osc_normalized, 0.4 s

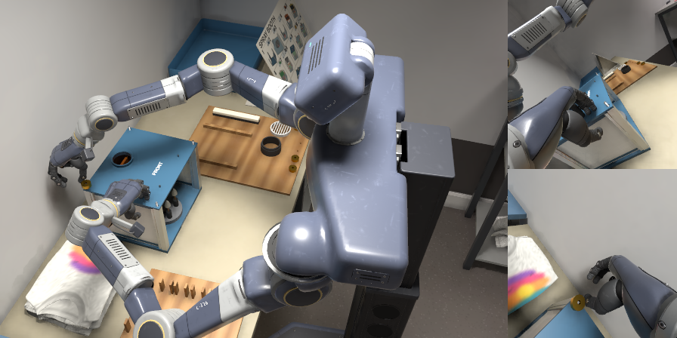R 708 -127 1014, 0 1 -100, 96 27 0, 29, tips 12 28 124, 24 71 125, 6 71 126, -10 40 66, -21 39 60. L 511 -87 1000, -5 -42 -91, 13 90 -42, 34, tips 15 -22 124, 21 -71 125, 4 -71 125, -12 -72 121, -27 -73 109. Base. Camera 66 735 2055, 13 -68 -72, -98 -18 0

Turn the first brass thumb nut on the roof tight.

[-0.148, 0.066, -0.003, 0.000, 0.000, 0.000, 0.26, 0.021, -0.029, 0.005, 0.000, 0.000, 0.000, 0.000, 0.000, 0.000, 0.000, 0.000, 0.000, 0.000, 0.000, 0.000, -0.001, -0.002, 0.000, 0.000, 0.000, 0.000, 0.30, 0.000, 0.000, 0.000, 0.000, 0.000, 0.000, 0.000, 0.000, 0.000, 0.000, 0.000, 0.000, 0.000, 0.000, 0.000, 0.000, 0.000, 0.000]
